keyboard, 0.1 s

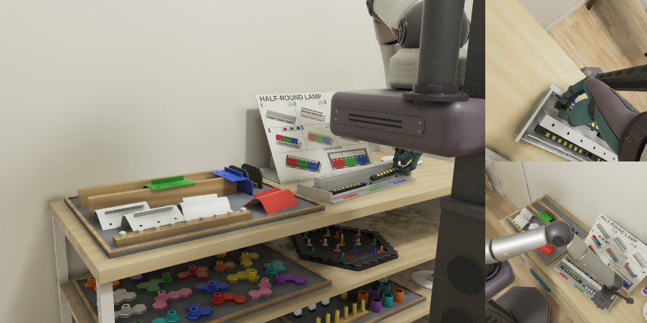R 502 324 1380, -30 91 30, 59 42 -69, 9, tips 15 35 124, 24 58 125, 7 59 125, -10 43 56, -22 42 51. Base. Camera 369, 0 22 98, 100 -1 0

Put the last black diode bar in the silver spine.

> a1 f3 w1 k1 e2 x9
